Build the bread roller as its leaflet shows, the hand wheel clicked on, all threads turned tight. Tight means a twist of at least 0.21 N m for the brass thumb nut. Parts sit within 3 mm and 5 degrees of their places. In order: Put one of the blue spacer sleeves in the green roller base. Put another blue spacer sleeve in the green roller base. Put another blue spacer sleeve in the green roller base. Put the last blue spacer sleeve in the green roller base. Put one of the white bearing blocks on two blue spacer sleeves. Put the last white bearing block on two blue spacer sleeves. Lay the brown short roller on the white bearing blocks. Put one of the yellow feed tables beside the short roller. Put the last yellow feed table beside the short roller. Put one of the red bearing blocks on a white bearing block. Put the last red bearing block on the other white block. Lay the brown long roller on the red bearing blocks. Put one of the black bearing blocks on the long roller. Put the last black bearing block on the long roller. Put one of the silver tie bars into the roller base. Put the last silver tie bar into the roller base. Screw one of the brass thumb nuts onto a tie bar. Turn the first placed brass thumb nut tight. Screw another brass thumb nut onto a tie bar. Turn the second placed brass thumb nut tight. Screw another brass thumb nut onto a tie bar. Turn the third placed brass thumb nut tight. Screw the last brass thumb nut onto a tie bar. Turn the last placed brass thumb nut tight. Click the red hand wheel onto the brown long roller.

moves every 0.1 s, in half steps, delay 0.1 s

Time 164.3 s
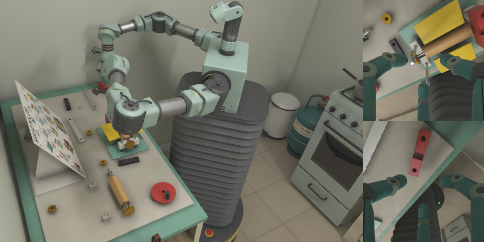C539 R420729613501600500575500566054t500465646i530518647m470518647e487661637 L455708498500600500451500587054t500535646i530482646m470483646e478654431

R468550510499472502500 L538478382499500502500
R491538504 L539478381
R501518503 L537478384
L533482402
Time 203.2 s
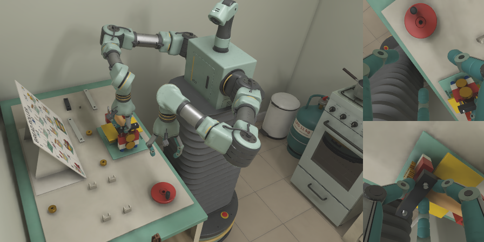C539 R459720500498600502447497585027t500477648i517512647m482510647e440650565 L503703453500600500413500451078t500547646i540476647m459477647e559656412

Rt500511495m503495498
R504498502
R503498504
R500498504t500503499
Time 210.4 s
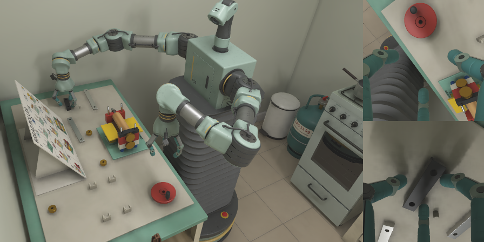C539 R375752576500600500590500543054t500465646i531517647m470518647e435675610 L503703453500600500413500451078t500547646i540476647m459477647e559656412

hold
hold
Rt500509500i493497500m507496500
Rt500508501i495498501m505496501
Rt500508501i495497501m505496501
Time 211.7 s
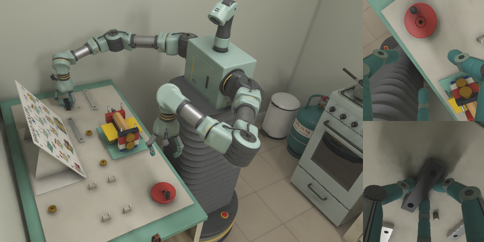C539 R375752576500600500590500543026t500479647i518513648m483512647e435675610 L503703453500600500413500451078t500547646i540476647m459477647e559656412

Rt500516493m507488495
hold
R504492500
R503474499
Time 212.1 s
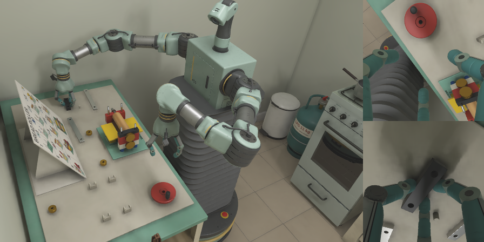C539 R375752576500600500590500544026t500480647i517514648m483512647e435675610 L503703453500600500413500451078t500547646i540476647m459477647e559656412

R505452498500502500500
R524436488500514500500
R550432474500528500500
R574436457500544500500
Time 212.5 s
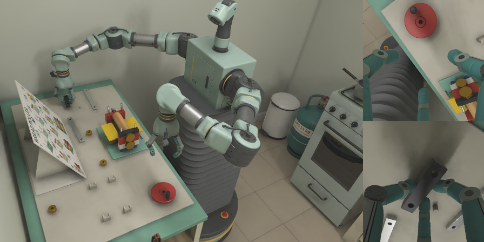C539 R379743574500600500593500537026t500480647i517514648m483512647e436669614 L503703453500600500413500451078t500547646i540476647m459477647e559656412

R591440446500554500500
R601444440501560498500
R604444439501562498500
R605446437501564498500
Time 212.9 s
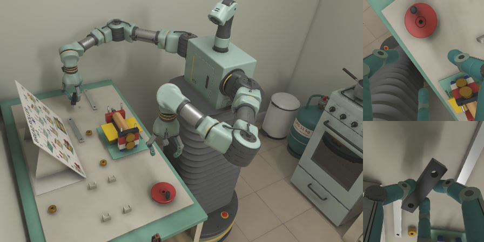C539 R393734565500600500600500508026t500480647i517514648m483512647e437663620 L503703453500600500413500451078t500547646i540476647m459477647e559656412

R602446438500564500500
R602446438500564500500
R602444438500562500500
R604446439501562498500
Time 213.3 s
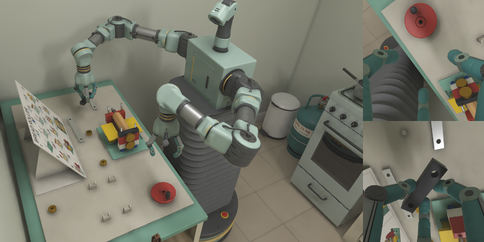C539 R411725554499600501595501469026t500480647i517514648m483512647e437660619 L503703453500600500413500451078t500547646i540476647m459477647e559656412

R604446439501564498500
R602446438501564498500
R601446440500564500500
R598450440500560500500
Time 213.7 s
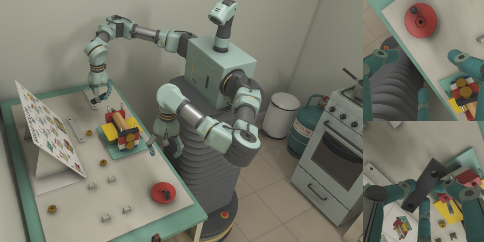C539 R429715543500600501576501435026t500480647i517514648m483512647e435658611 L503703453500600500413500451078t500547646i540476647m459477647e559656412

R590460448500556500500
R564488463501540498500
R537514481501524498500
R513522496
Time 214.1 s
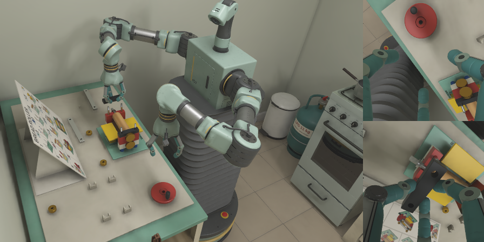C539 R444711534500600502552502414026t500480647i517514648m483512647e434658603 L503703453500600500413500451078t500547646i540476647m459477647e559656412

R504512500498502499500
R501502503
hold
hold
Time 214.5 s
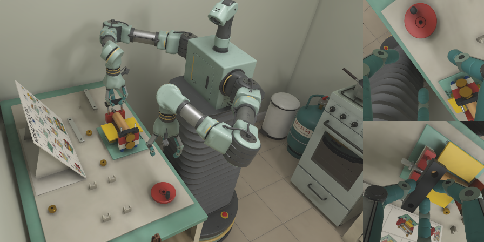C539 R445713534501600501551501414026t500480647i517514648m483512647e434660603 L503703453500600500413500451078t500547646i540476647m459477647e559656412

hold
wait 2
R499498502
hold
R501498503
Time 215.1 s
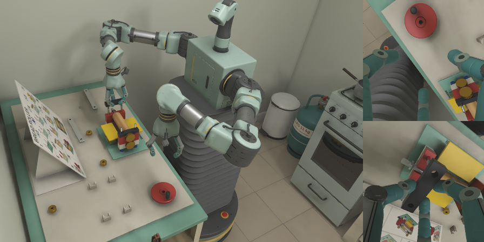C539 R444713534501600501551501414026t500480647i517514648m483512647e434660603 L503703453500600500413500451078t500547646i540476647m459477647e559656412

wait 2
R501500503
R500504504500498500500
R499506506
R498508508497496501500
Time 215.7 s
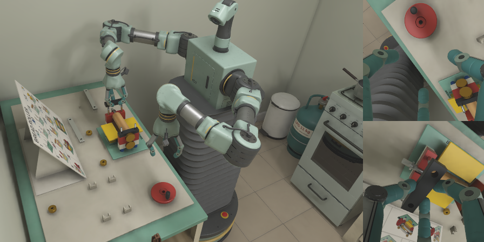C539 R444714534501600501552501414026t500480647i517514648m483512647e434660603 L503703453500600500413500451078t500547646i540476647m459477647e559656412

R501510507
R502510505
R504510502
R502510501
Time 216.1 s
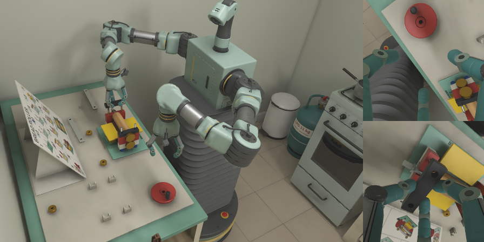C539 R444716535500600500553500415026t500480647i517514648m483512647e434662605 L503703453500600500413500451078t500547646i540476647m459477647e559656412

R502510501
R502510501
R502510501
R501510503
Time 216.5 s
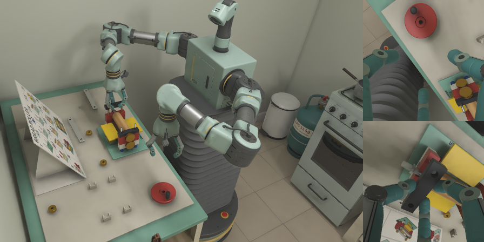C539 R444718535500600500553500415026t500480647i517514648m483512647e434663604 L503703453500600500413500451078t500547646i540476647m459477647e559656412

R501510503
R501510503
R502510501
R502510501
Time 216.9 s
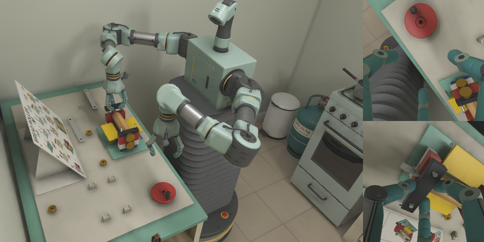C539 R444721535500600500553500415026t500480647i517514648m483512647e434665605 L503703453500600500413500451078t500547646i540476647m459477647e559656412

R502510501
R504510502
R504510502
R502510501
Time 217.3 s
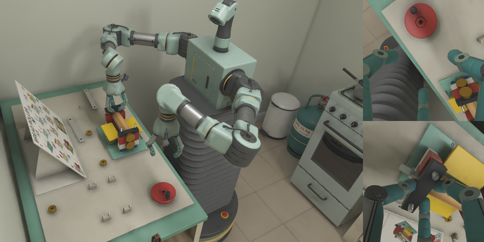C539 R444723535500600500553500415026t500480647i517514648m483512647e434666605 L503703453500600500413500451078t500547646i540476647m459477647e559656412

R501510503
R501510503
R502508501
R502504501
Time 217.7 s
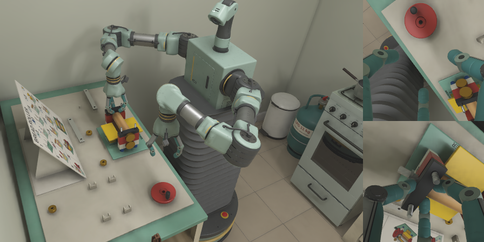C539 R444725535500600500553500415026t500480647i517514648m483512647e434668605 L503703453500600500413500451078t500547646i540476647m459477647e559656412

hold
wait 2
Rt500501500i498497499m500499500
Rt500501500i499500500m501500500
Rt500499500i501501500m499500500
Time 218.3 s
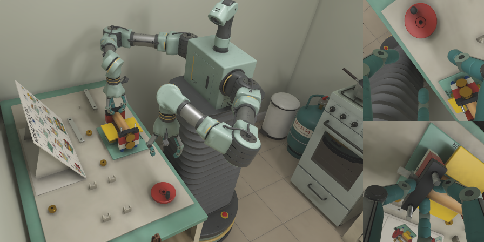C539 R444725535500600500553500415028t500478648i517514648m482513648e434668605 L503703453500600500413500451078t500547646i540476647m459477647e559656412

Rt500498499i503501500m498501499
Rt500497499i504502499m496501499
Rt500493499i507502499m493503499
Rt500488500i511504500m488505500
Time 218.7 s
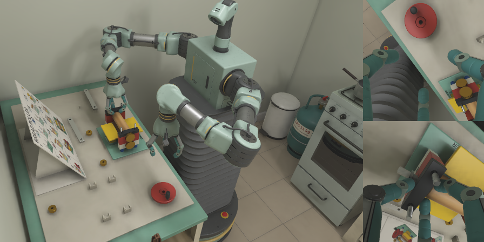C539 R444725535500600500553500415033t500476647i520516647m480514647e434668605 L503703453500600500413500451078t500547646i540476647m459477647e559656412

Rt500490500i509502500m491504500
Rm494502500
hold
hold
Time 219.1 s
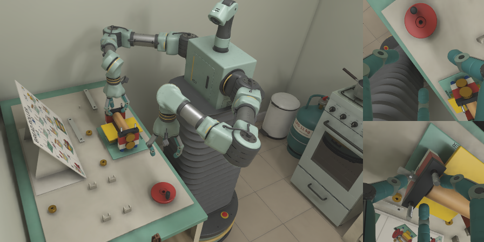C539 R444725535500600500553500415054t500465647i530518647m470518647e434668605 L503703453500600500413500451078t500547646i540476647m459477647e559656412

Ri501500500
Rt500493502i506503502m494503502
Rt500478504i519510504m481511504
Rt500466502i532518501m468518502
Rt500463497i533519497m467519497
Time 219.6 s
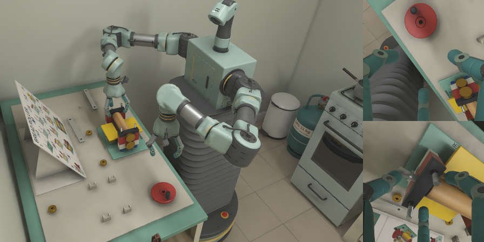C539 R444725535500600500553500415096t500443651i548528651m452528651e434668605 L503703453500600500413500451078t500547646i540476647m459477647e559656412

Rt500475496i523513496m477513496
Rt500487497
hold
hold
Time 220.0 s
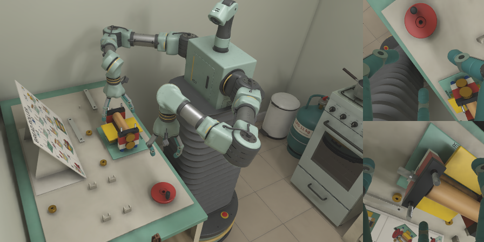C539 R444725535500600500553500415142t500418647i570541647m429541647e434668605 L503703453500600500413500451078t500547646i540476647m459477647e559656412

hold
Re501528494
Re503554490
Re505568491
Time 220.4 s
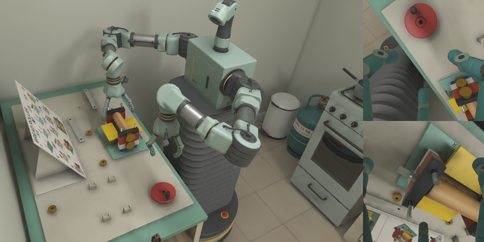C539 R444725535500600500553500415142t500417647i571541647m429541647e434672604 L503703453500600500413500451078t500547646i540476647m459477647e559656412

Re506568488
Re507562486
Re509562482
Re510558480
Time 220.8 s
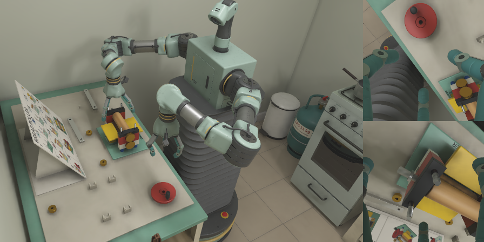C539 R444725535501600500553500415142t500417647i571541647m429541647e436684603 L503703453500600500413500451078t500547646i540476647m459477647e559656412

Re511554483
Re512548481
hold
Re506520489
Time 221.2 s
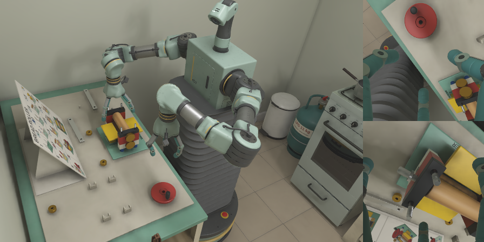C539 R444725535501600500553500415142t500417647i571541647m429541647e437692600 L503703453500600500413500451078t500547646i540476647m459477647e559656412

hold
hold
hold
hold
R502490501e499492497 L502488501e497492501
